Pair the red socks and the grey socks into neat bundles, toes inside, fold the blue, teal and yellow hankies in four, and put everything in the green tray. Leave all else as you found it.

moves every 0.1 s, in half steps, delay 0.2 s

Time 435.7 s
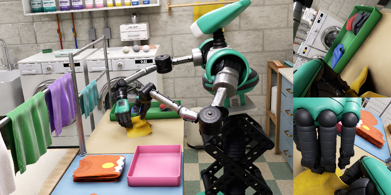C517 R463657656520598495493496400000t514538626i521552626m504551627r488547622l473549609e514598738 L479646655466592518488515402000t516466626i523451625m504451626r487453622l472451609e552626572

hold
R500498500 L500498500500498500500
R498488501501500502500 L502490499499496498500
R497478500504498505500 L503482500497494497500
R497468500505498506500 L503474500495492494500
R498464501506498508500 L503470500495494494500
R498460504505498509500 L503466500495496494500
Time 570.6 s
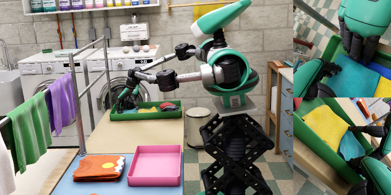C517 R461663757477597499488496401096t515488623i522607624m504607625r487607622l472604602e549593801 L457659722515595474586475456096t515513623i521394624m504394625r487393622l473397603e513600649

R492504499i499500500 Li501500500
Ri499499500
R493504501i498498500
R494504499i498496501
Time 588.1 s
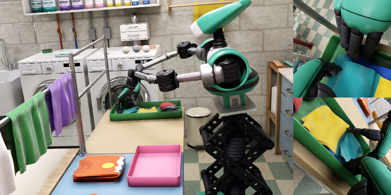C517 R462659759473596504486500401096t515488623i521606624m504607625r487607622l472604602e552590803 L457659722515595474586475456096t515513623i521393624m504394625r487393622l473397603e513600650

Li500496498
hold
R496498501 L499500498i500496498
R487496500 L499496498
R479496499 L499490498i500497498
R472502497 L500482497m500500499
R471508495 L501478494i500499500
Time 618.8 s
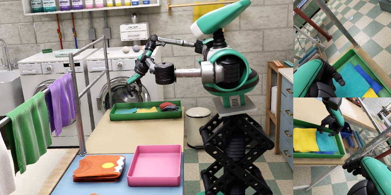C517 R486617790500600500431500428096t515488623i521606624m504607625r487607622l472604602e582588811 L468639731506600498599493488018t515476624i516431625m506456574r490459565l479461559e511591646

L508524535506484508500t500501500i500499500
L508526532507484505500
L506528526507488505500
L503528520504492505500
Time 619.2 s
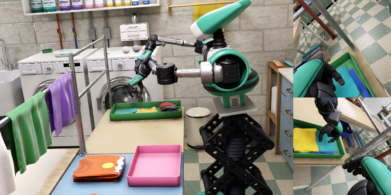C517 R487617790500600500431500428096t515488623i521606624m504607625r487607622l472604602e582588811 L469645740502600504600498500018t515476624i516430625m506456574r490460566l479461560e514594653

L504528512503496503500
L503528507501498502500
L501528502
L501528502
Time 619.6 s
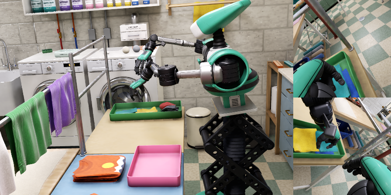C517 R486617790500600500431500428096t515488623i521606624m504607625r487607622l472604602e582588811 L470650742500600505600500503019t515476624i516430625m506456574r490460566l479461560e516597657

L501526502
L501526502
L502524499
L502520499
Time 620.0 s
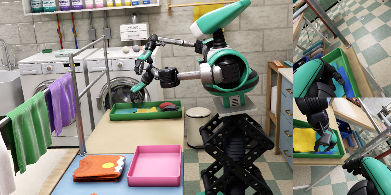C517 R486617790500600500431500428096t515488623i521606624m504607625r487607622l472604602e582588811 L470656742500600505600500503019t515476624i516430625m506456574r490460566l479461560e516600658

L500510500
hold
hold
L502504499500500503500
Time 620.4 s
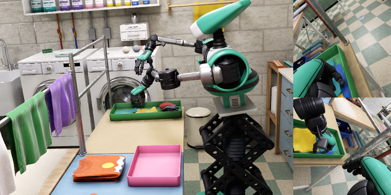C517 R486617790500600500431500428096t515488623i521606624m504607625r487607622l472604602e582588811 L470658742500600505600500503019t515476624i516430625m506456574r490460566l479461560e517601658

L502510499499500506500e503516497
L503514497501500507500e503526497
L502514499e503522497
L502516499501500504500
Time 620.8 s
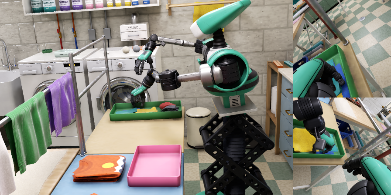C517 R486617790500600500431500428096t515488623i521606624m504607625r487607622l472604602e582588811 L470660742497600505600503503019t515476624i516430625m506456574r490460566l479461560e517604657

L503516500
L503514500
L500512500e505514503
L500510500e505514503
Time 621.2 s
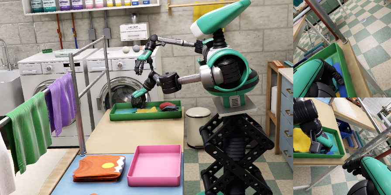C517 R487617790500600500431500428096t515488623i521606624m504607625r487607622l472604602e582588811 L470663742495600505600505503018t515476624i516430625m506456574r490460566l479461560e517606657

hold
hold
hold
L499508498t501499500i500501500
L497506500498498501500t500496500i499503500
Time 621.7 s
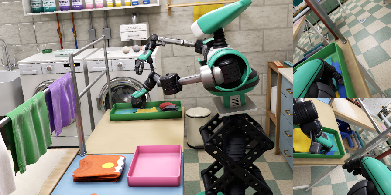C517 R487617790500600500431500428096t515488623i521606624m504607625r487607622l472604602e582587811 L471663742495600505600505503018t515476624i516430625m506456574r490460566l479461560e518607657

hold
Li500504500
L496506498t501496500i500504500
Lt501495500i500504500
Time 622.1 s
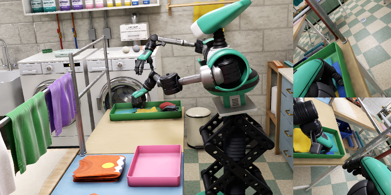C517 R487617790500600500431500428096t515488623i521606624m504607625r487607622l472604602e582587811 L471663742495600505600505503016t514475624i515433625m506456574r490460566l479461560e518607658

Li500504500
L493506498t501494500i500505500
Lt501493500i500505500
Li500505500
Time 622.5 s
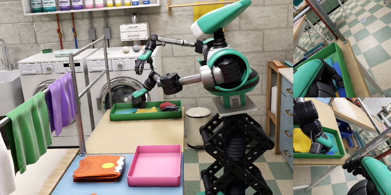C517 R487617790500600500431500428096t515488623i521606624m504607625r487607622l472604602e582587811 L470663742495600505600505503013t514475625i515438625m506456574r490460566l479461560e518607658

Lt501490499i500505500
L493508498t501489499i500505500
Li501506500
Lt501489499i501506500
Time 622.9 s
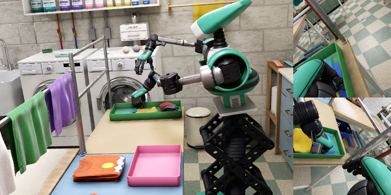C517 R487617790500600500431500428096t515488623i521606624m504607625r487607622l472604602e582587811 L470663743495600505600505503009t514474626i516443626m506456574r490460566l479461560e518607658

Lt501487499i501506499
Lt501487498i501506498
Lt501486498
Lt501485498
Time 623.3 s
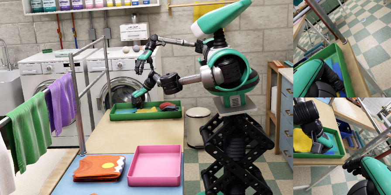C517 R487617790500600500431500428096t515488623i521606624m504607625r487607622l472604602e582587811 L470663743495600505600505503001t514470626i517451625m506456574r490460566l479461560e518607658

hold
Lt501487498
hold
L495506497i500501500
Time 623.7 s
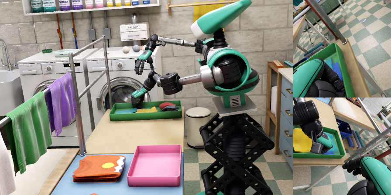C517 R487617790500600500431500428096t515488623i521606624m504607625r487607622l472604602e582587811 L470663743495600505600505503000t514464627i517452625m506456574r490460566l479461560e518607658

L495504497t501489498i500498501
L496498498t502483495i501506498m500500499r500500499l500500499
L497494497t503475492i503515494m500500497r500500497l501500497
L503490497t504471489i504522490
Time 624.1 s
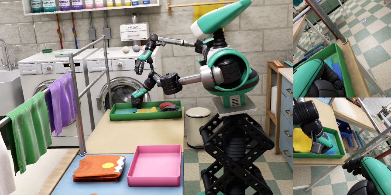C517 R487617790500600500431500428096t515488623i521606624m504607625r487607622l472604602e582587811 L470663742495600505600505503000t514459626i517449626m506456574r490460566l479461560e518607658

L506490498m500500497r500500497l501499497
L509494498t505479491m500500497r500500497l501500497
L509496498i502519491m500500497r500500497l500500498
L510496497r500500497l500500498
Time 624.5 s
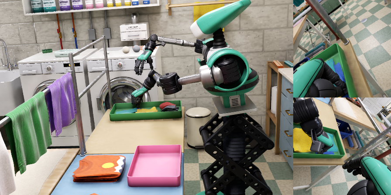C517 R487617790500600500431500428096t515488623i521606624m504607625r487607622l472604602e582587811 L471661742494600505600505504000t508451623i518452624m506454571r490460562l479460556e518607657

L510496497t507505502i499497501m501500497r500499498l500499498
L512498496t507506501m501502499r500499501l500500501
L512500496m500503501r500500503l500500503
L509500498i500498501m500502503r500500504l500501504
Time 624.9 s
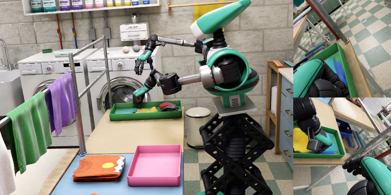C517 R486617790500600500431500428096t515488623i521606624m504607625r487607622l472604602e582587811 L473661741494600505600505503000t508454624i517451625m506454569r490459560l479460554e517607656

L504500499m500501503r500500504l500501503
Lt506502501m500500503l500500502
Li500496501
Lr500500501l500500501
